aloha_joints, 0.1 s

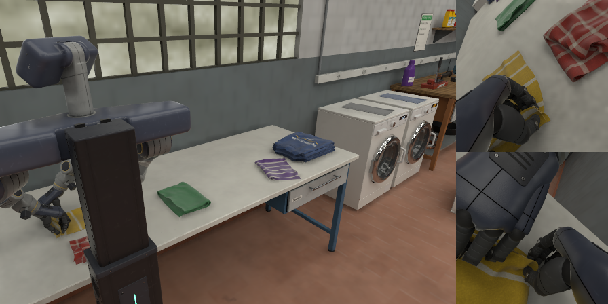R joints -1 51 -54 45 74 -62 -64, 525 90 815, 0 3 -100, 0 100 3, 4, tips 17 43 121, 21 60 124, 4 63 125, -13 60 122, -28 62 109. L joints 48 65 -112 87 101 -44 -64, 412 88 814, 0 -3 -100, 1 100 -3, 3, tips 16 -43 121, 21 -60 124, 4 -63 124, -12 -61 122, -27 -63 109. Torso joints 620. Base. Camera -818 187 1611, 72 -57 -40, -62 -79 0
[0.844, 1.135, -1.952, 1.510, 1.765, -0.775, -1.109, 0.03, 0.016, -0.043, 0.121, 0.021, -0.060, 0.124, 0.004, -0.063, 0.124, -0.012, -0.061, 0.122, -0.027, -0.063, 0.109, -0.024, 0.887, -0.950, 0.792, 1.288, -1.079, -1.115, 0.04, 0.017, 0.043, 0.121, 0.021, 0.060, 0.124, 0.004, 0.063, 0.125, -0.013, 0.060, 0.122, -0.028, 0.062, 0.109, 0.620, 0.000, 0.000, 0.000]

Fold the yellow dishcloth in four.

[0.833, 1.143, -1.963, 1.507, 1.776, -0.761, -1.107, 0.00, 0.016, -0.047, 0.119, 0.021, -0.057, 0.123, 0.004, -0.062, 0.124, -0.012, -0.061, 0.122, -0.027, -0.063, 0.109, -0.019, 0.886, -0.951, 0.791, 1.286, -1.082, -1.118, 0.00, 0.017, 0.050, 0.119, 0.021, 0.054, 0.123, 0.004, 0.060, 0.124, -0.013, 0.058, 0.122, -0.027, 0.061, 0.109, 0.619, 0.000, 0.000, 0.000]
